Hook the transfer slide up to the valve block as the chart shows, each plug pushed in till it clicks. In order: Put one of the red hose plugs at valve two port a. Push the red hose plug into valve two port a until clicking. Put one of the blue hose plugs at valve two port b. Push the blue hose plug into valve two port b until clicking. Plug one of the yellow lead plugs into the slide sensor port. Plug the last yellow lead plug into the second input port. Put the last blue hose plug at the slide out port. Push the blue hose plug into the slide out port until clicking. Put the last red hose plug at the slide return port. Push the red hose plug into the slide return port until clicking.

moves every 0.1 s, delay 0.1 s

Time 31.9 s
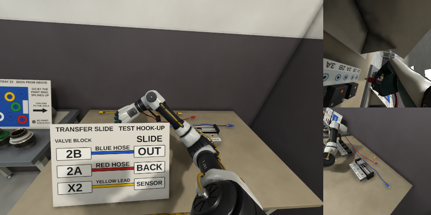C533 R451603369430564532456497410003t515535624i516560625m507545563r490543556l478542551e547601329 E450530

hold
hold
hold
hold
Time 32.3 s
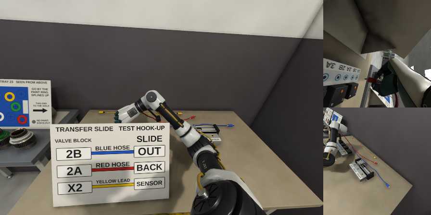C533 R451603369430564532456497410003t515535624i516560625m507545563r490543556l478542551e547601329 E450530

hold
hold
hold
hold
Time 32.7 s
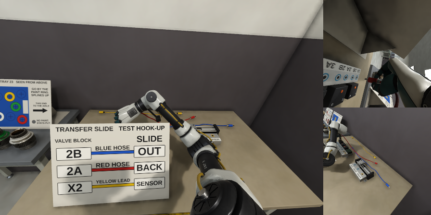C533 R451603369430564532456497410003t515535624i516560625m507545563r490543556l478542551e547601329 E450530

hold
hold
hold
hold
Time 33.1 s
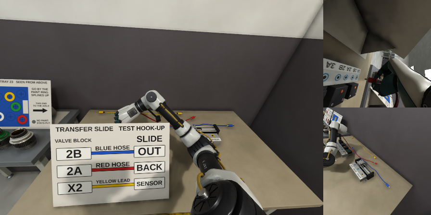C533 R451603369430564532456497410003t515535624i516560625m507545563r490543556l478542551e547601329 E450530

hold
Rt501514496i502485495
hold
hold
